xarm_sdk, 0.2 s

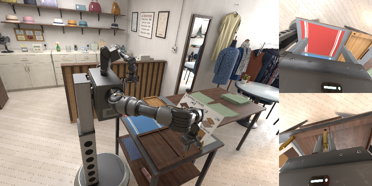R 475 -512 111, 0 0 -100, -100 -1 0, 15. L 410 330 212, 0 0 -100, 100 0 0, 110. Base. Camera -165 -959 854, 42 79 -45, 90 -43 8
right.set_servo_cartesian([475.3, -512.0, 111.2, 180.0, 0.2, -89.5])
right.set_gripper_position(119)
left.set_servo_cartesian([409.6, 329.9, 212.1, 179.8, 0.2, 89.7])
left.set_gripper_position(850)
base.move(0.0, 0.0, 0.0)

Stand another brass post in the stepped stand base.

right.set_servo_cartesian([475.6, -511.1, 97.0, 180.0, 0.3, -89.5])
right.set_gripper_position(0)
left.set_servo_cartesian([409.9, 330.0, 211.9, 179.8, 0.2, 89.7])
